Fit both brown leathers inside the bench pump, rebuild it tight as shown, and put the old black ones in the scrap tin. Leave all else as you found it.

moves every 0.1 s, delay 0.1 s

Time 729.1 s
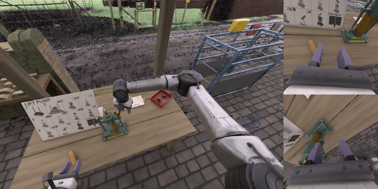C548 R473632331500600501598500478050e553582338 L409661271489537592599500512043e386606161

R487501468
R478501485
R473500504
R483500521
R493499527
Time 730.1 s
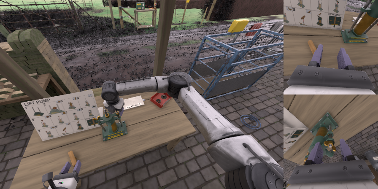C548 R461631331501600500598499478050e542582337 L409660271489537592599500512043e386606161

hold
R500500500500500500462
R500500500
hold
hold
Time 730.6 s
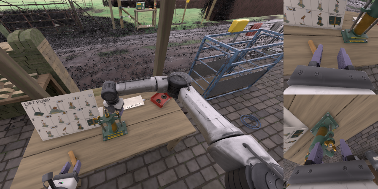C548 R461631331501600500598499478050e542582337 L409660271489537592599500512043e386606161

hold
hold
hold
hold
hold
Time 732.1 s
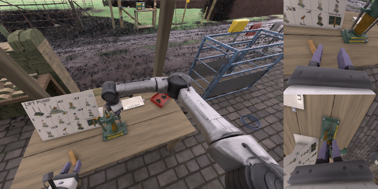C548 R461632331500600500560500420012e542583336 L409661271489537592599500512043e386607161

R500500500500535500500e500499500
R500500500500532500500
R500500500500524500500
R500500500500493500500
hold
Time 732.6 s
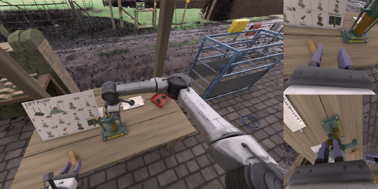C548 R461632331500600500510500400016e542584336 L409661271489537592599500512043e386607161

hold
hold
hold
R500500500500509500500
R500500500500517500500
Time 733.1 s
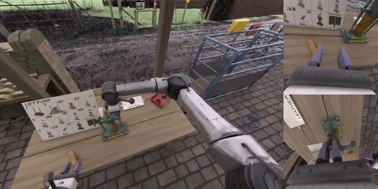C548 R461632331500600500522500403012e542584336 L409661271489537592599500512043e386607161

R500500500500521501500
R500500500500521500500
R500500500500494500500
hold
hold
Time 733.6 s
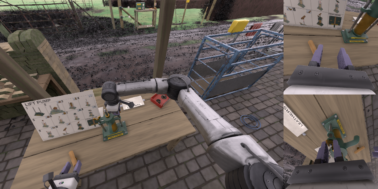C548 R460632331500600500510500400013e542585336 L409661271489537592599500512043e386607161

hold
hold
R501500500500501499510
hold
hold
hold
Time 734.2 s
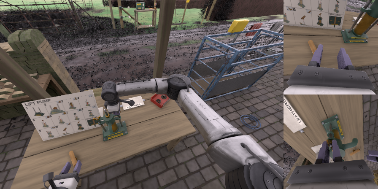C548 R460632331501600500510500400013e542585336 L409661271489537592599500512043e386607161

hold
hold
R499495500 L497500502497498499500
R499481500 L492502505489494498500
R499468501 L486504509480490496500
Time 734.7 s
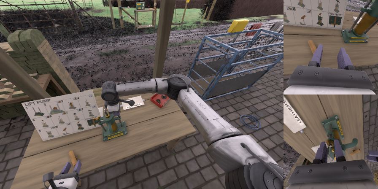C548 R461631331501600500509500400023e542583336 L408661271487541591599499514043e385604164

R500462501500502500500 L482505511474487494500
R500464501500504500500e499480501 L480506510472486493500
R501473500500504500500 L481507508471485491500e499452555
R501482500 L482508507472485489500e504452554
R500490500500501500500 L482507508473485488500e508466547
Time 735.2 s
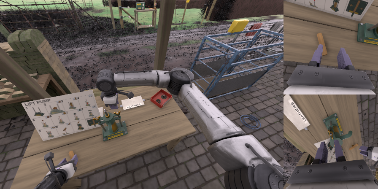C548 R461615331501600500505500400023e542576337 L399664275477575563594500535043e382586183

L483509508474485487500e510490537
L487511507475484485500e510511528
L490515505475484483500e511522525
L494517503478486483500e512523526
L498512501484490487500e511515522
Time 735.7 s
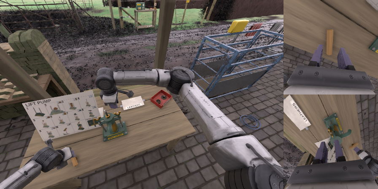C548 R461613331501600500505500400023e542575337 L391670279488598516581500559043e387583202

L500507500491494492500
hold
L500502499499499499500
hold
hold
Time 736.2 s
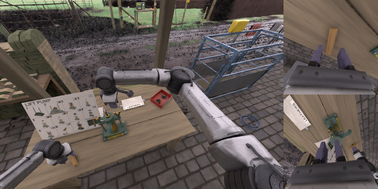C548 R461613331501600500505500400023e541575337 L390674280500600500574500567043e390588208

L500516501
L500531500
R501500500 L501535499
L500525500
L499514501
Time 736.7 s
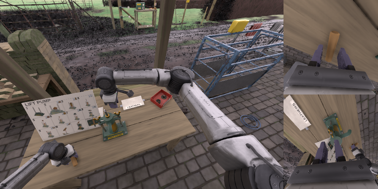C548 R461613331501600500505500400023e541575337 L390683280501600499574500567043e392594210

hold
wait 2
R500500500500500500504 L500500500500500500460
L500500500500500500460
L500500500500500500460
hold
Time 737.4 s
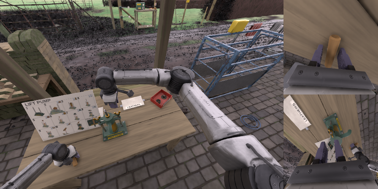C548 R461613331501600500505500400023e542575337 L390687280500600500574500567043e393597211

hold
L500500500500500500465
hold
hold
R501501499500496497500 L500494500
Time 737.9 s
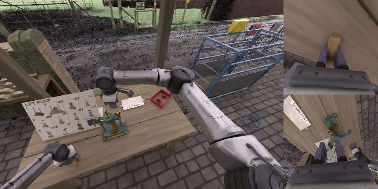C548 R461613331501600500505500400027e542575337 L390687280500600500574500567022e393597211

R502503497501488492500 L500484500e495486497
R503505495502479487500 L502471502500501500500e493478496
R504507494504473483500e479487494 L507460507500503500500e494474499
R505507493507470481500e478476492 L516453514500505500500e498471505
R506507494509468481500e479478492 L524451521500507500500
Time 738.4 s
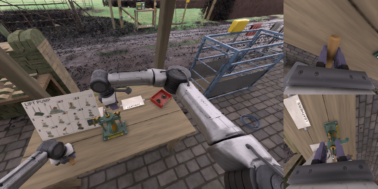C548 R462614329517598505531500405027e536572335 L392676281500600500575500566022e391589210

R505507496511468483500e481484492 L529450525500507500500
R504507496513469484500 L531451526500507500500
R502506496514469486500 L533453526500507500500
R501506496516469487500 L534453527500507499500
R500506496517469489500 L534455529500507499500
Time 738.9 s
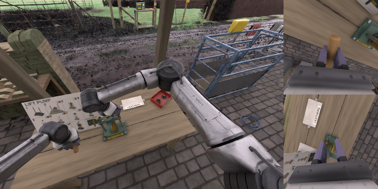C548 R464618326533585540577500437027e526564331 L406651293500600500583500556022e394575217

R499506496518469492500 L534455530500507500500e520477526
R498506496519469494500 L535456530500507500500e523476527
R497506495520468496500 L536456530500507500500e525478526
R496506494520468498500 L536458529500507500500e528481528
R495506494520469501500 L536458530500507500500e531483528
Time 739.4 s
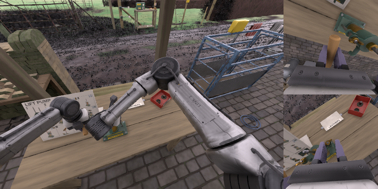C548 R464621324509561579599500489027e522560329 L424627308500600500589500545022e405564230

R494505494519469503500 L537461531500507500500e535485529
R493505493519469505500 L537466531500507500500e537489527
R492506492519468507500e501504501 L531477526500506500500e534494524
R490507492518468510500e512518509 L523492519500504500500e525500516
R488505495516468512500e524528515 L513503511
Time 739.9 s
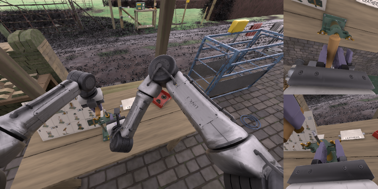C548 R460624321458529586590499544027e520558328 L443609323500600499594500533022e422557244

R487502498515469514500e534531518 L506506505500501500500
R481500506511476512500e535530516 L501505502
R472500517506487506500e527530511
R469499523e517525506 Le500499500
R475498520e511520503 L499500500
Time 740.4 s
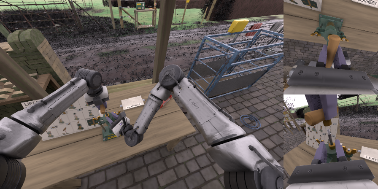C548 R451626322421501562562499579027e534573335 L447611326500600499595500532022e427559247

R486499513e508514502
hold
R499500503
hold
hold
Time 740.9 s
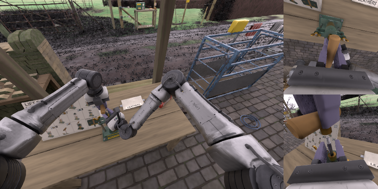C548 R445626328421501561561499579027e537579336 L447611326500600499595500532022e427559247

hold
hold
R499501500 L500502499
R498502500500499500500e502506500 L499504499500501500500
R498502499e503509500 L499506499
R499501500e502506500 L500506500
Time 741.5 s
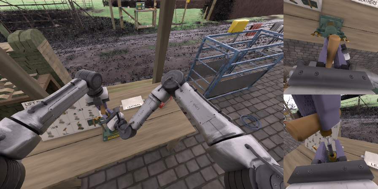C548 R444627328421501561561499579027e538581336 L446612326500600499595500531022e426560247

Re500501500 L501506500
L500505500
L500506500
L500506500
L500506500
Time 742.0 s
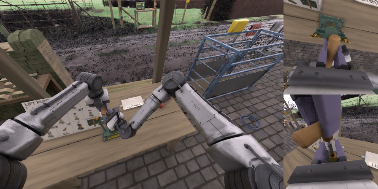C548 R444626328421501561561499579027e538581336 L446615326500600499595500531022e426561247

L500504500
L500502500
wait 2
R500500500500500500474 L500502500500500500540
L500502500500500500540
L500502500500500500540
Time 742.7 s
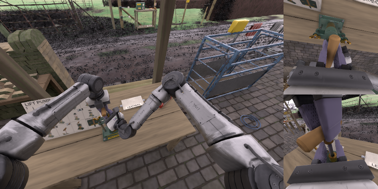C548 R444626328421501561561499579027e538581336 L446616326500600499595500531022e426562247

L500501500501500500540
L500499500501500500540
hold
hold
hold
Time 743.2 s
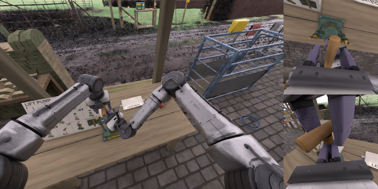C548 R444626328421501561561499579009e538581336 L446616326500600500595500531062e426562247

hold
hold
L498500489
L494498470
L481498461
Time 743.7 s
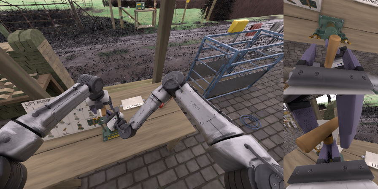C548 R444626328421501561561500579009e538581336 L446616323500600500595500531076e420560243

L464499469e466492471
L461500492
L469499518
L482501536
L487501543
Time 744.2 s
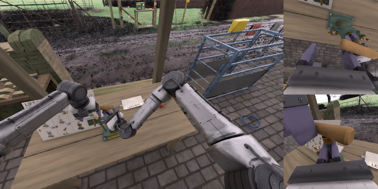C548 R444626328421501561561499579009e538581336 L432616316500600500595500531076e413560237

L502501537
L527500527
L538500508e518496511
L531500484e486485490
L517500465
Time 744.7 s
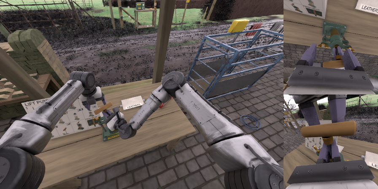C548 R444626328421500561561500579009e538581336 L438616331501600500595499531076e430565250

L512500457
L502500461
L477500471
L463499490e482499484
L467499515e504505505
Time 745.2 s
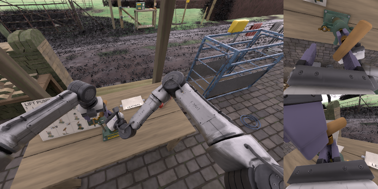C548 R444626328421501561561499579009e538581336 L437616313500600500595500531076e411559236

L481500535e526511525
L487501543e539516533
L500501538e543514531
L524500527e539509526
L538501510e520500513
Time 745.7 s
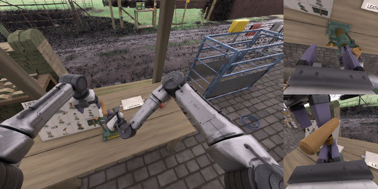C548 R444626328421501561561500579009e538581336 L429616328501600500595499531076e425564247

L532501486e488490492
L518500467e466484477
L512500458e462484472
L504499460
L480500470
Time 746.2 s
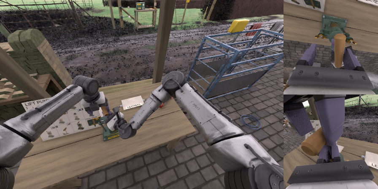C548 R444626328421501561561499579009e538581336 L443616321500600500595500531076e420560243

L463500487
L465500512
L479500533
L487500543e539513534
L498501539e544511533
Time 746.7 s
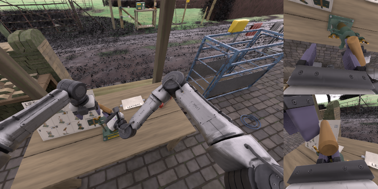C548 R444626328421501561561499579009e538581336 L430616320500600500595500531076e415562240

L521500529
L537501513
L534501489
L520500469
L512500458e462483473
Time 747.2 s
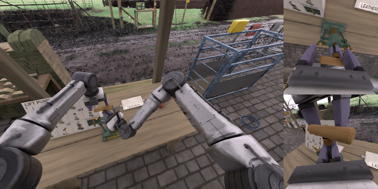C548 R444626328421500561561500579009e538581336 L440617330500600500595500531076e428564249

L505500459e467483473
L483500468
L464500484
L462500509
L471500532
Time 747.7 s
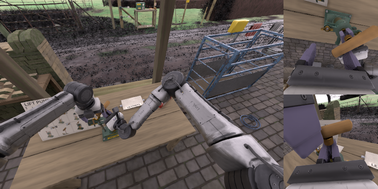C548 R444626328421500561561500579010e538581336 L435616314501600500595499530076e412560237

L483500544
L488499541
L498499525
L505501511
L505501504
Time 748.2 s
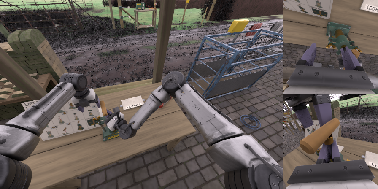C548 R444626328421500561561500579010e538581336 L429616329501600499595500530075e425566248

hold
hold
R499500499500499500517
hold
hold
